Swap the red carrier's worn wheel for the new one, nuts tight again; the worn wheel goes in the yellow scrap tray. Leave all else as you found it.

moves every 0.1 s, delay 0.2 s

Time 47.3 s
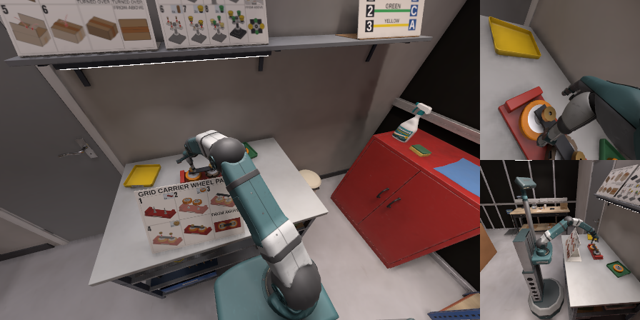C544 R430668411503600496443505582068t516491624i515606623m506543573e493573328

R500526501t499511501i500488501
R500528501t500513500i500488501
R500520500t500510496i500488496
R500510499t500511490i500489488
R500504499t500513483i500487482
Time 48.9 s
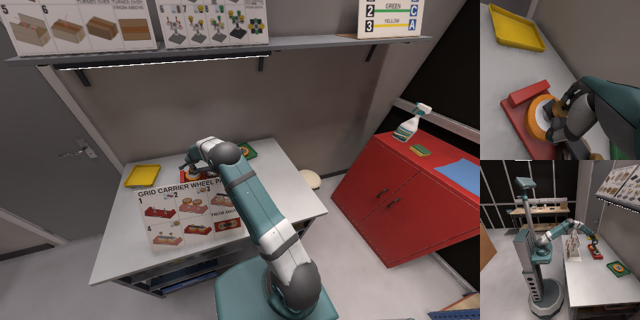C544 R430679411503600496443505582021t516521606i517570608m506544574e491578331

Rt501503500i500499500
R501500500t500500499i500499499
Rt500503499i500496498m500500498
Rt500505498i501493497m500500497
R500499500m500500497
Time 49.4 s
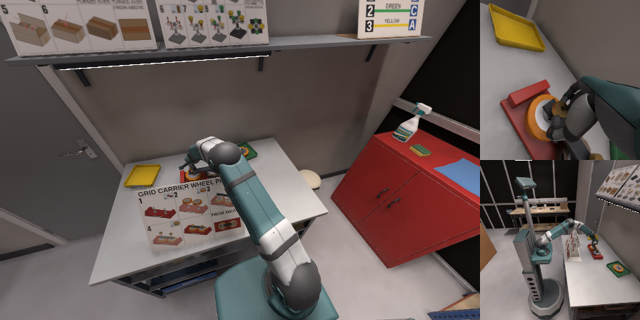C544 R430679411503600496443505582017t517524606i517567608m506544574e491578331

R500494500t500506498i501492497m500500497
R500488500m500500497
R500480500m500500497
R500476500m500500497
R500483500
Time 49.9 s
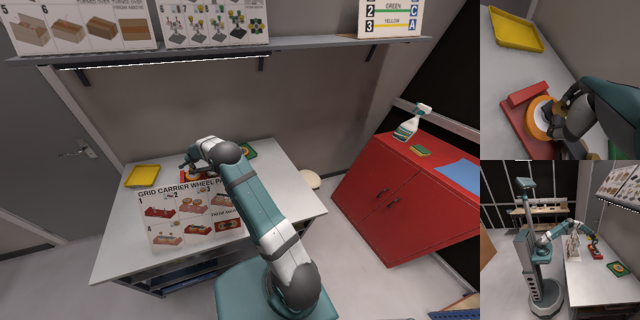C544 R430677411503600496443505582015t517525606i517566607m506544570e492577330

R500494500m500500497
hold
Rm500500497
R502499502
R509496511500502500500
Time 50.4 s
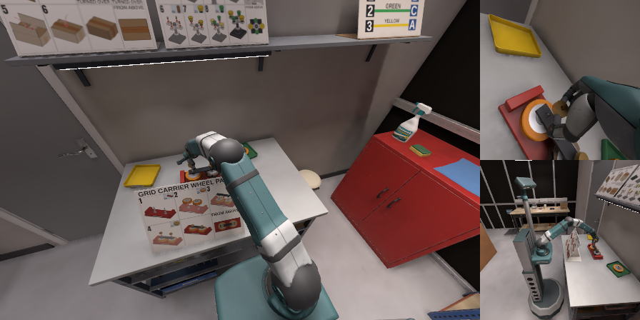C544 R430670411503600496443505582014t517526606i517567608m506544565e493574329

R517494521500504500500m500501499
R524499530500506500500
R529507536500507500500
R533512537500507500500
R536512536501507500500
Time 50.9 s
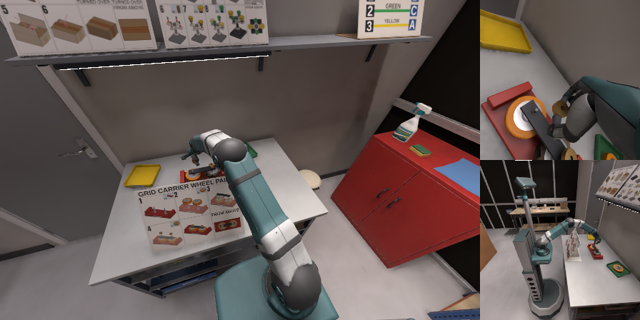C544 R436669420503600495447505585015t517526606i517567608m506545563e495576332

R539512533501508500500
R541513529501508500500
R544513524501508500500
R546513519501508500500
R546517515500507500500
